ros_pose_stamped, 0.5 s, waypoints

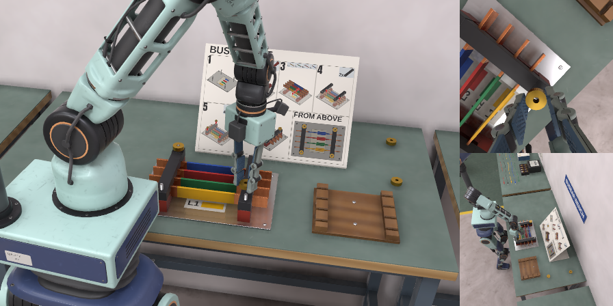R 284 -242 114, 0 1 -100, -48 -88 -1, 28. Base. Camera -726 -442 860, 81 19 -55, 25 -97 3
pose: {position: {x: 0.2837, y: -0.2424, z: 0.1141}, orientation: {x: -0.969, y: 0.247, z: 0.001, w: 0.006}}
gripper: {position: 0.0276}
base: {forward: 0.0000, left: 0.0000, turn_left: 0.000}

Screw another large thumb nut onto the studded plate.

pose: {position: {x: 0.2810, y: -0.2472, z: 0.1067}, orientation: {x: -0.972, y: 0.237, z: 0.004, w: 0.004}}
gripper: {position: 0.0164}
base: {forward: 0.0001, left: -0.0002, turn_left: 0.000}
